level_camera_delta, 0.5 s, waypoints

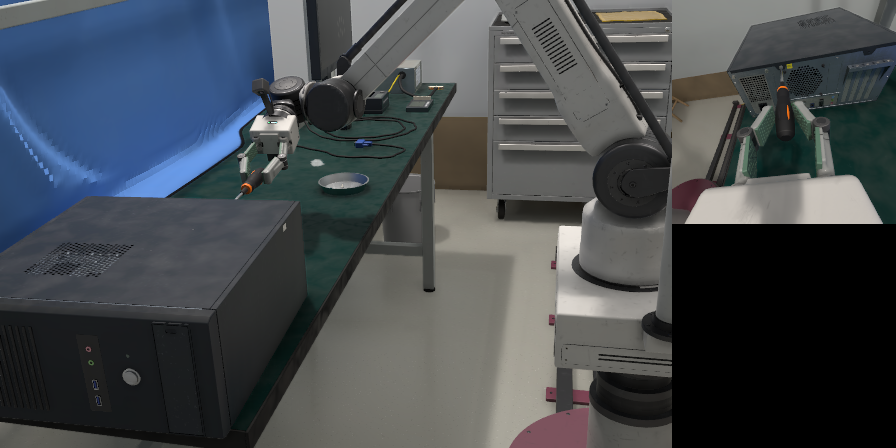R -161 410 1295, -21 30 -93, -98 0 22, 27. Camera 563, -2 37 93, 100 6 0

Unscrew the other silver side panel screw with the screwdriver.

R500501500465501508473
